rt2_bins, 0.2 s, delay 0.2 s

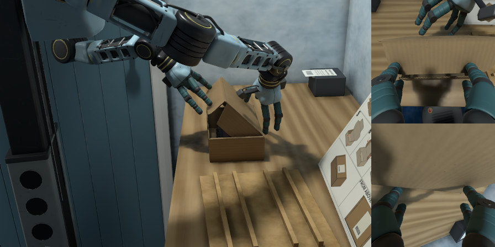R 543 3 98, 0 49 -87, -22 85 48, 108, tips 18 -62 131, 19 61 131, -19 61 131, -19 -62 131. L 381 46 144, 66 -12 -75, -18 -98 -1, 112, tips 19 66 131, 19 -67 131, -19 -66 131, -19 66 131. Base. Camera 190 -1175 610, 10 91 -40, 99 -13 -5

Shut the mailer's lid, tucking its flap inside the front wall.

0 127 129 127 121 126 134 8 128 128 128 128 128 128 128 128 128 128 128 128 129 128 118 128 128 128 1 128 128 128 128 128 128 128 128 128 128 128 128 128 128 128
